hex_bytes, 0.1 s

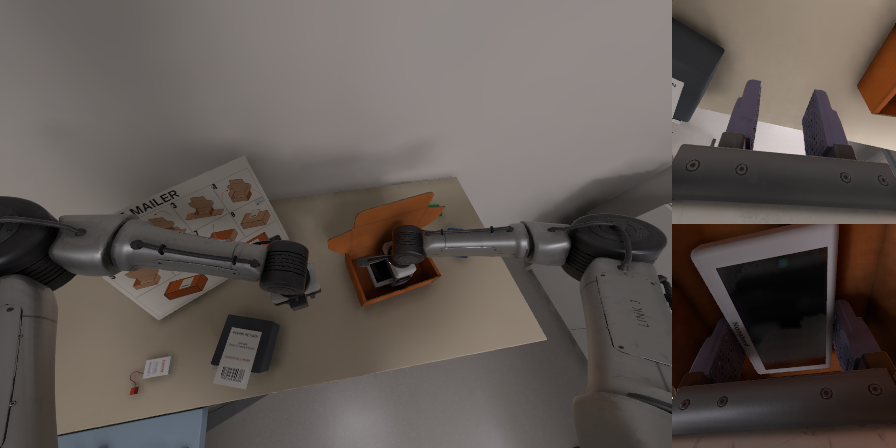R 169 656 221, 0 100 0, -31 0 95, 78. L -83 531 121, 0 100 0, 95 0 30, 40. Base. Head -9 60. Camera 679, 0 87 50, 100 0 0

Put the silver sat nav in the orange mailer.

8017FD80B80080080003C80080080080080080092F800800800800800
